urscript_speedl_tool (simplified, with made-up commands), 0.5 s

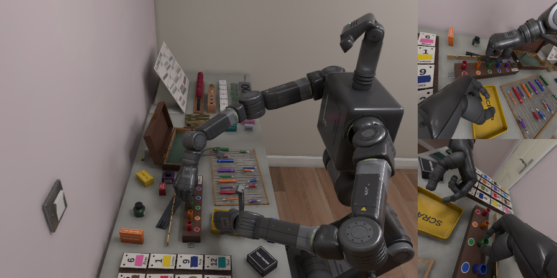R -51 913 955, 1 100 -2, -26 -1 -96, 4, tips 14 33 124, 16 59 125, 7 45 63, -10 43 56, -22 42 51. L 90 897 883, 31 56 77, 94 -32 -15, 11, tips 15 -28 124, 15 -65 125, 6 -44 74, -10 -40 66, -22 -39 60. Base. Camera 980, 1 56 83, 100 -2 0

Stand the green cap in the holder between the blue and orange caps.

right: speedl(in_tool([0.000, 0.000, 0.000, 0.00, 0.00, 0.00]), a=5)
right: rq_move(224)
right: set_thumb([-0.002, -0.028, 0.004])
right: set_index([-0.004, 0.026, 0.006])
right: set_middle([0.000, 0.000, 0.000])
right: set_ring([0.000, 0.000, 0.000])
right: set_little([0.000, 0.000, 0.000])
left: speedl(in_tool([0.000, 0.000, 0.000, 0.00, 0.00, 0.00]), a=5)
left: rq_move(224)
left: set_thumb([0.000, 0.000, 0.000])
left: set_index([0.000, 0.000, 0.000])
left: set_middle([0.000, 0.000, 0.000])
left: set_ring([0.000, 0.000, 0.000])
left: set_little([0.000, 0.000, 0.000])
set_base([0.000, 0.000, 0.000])
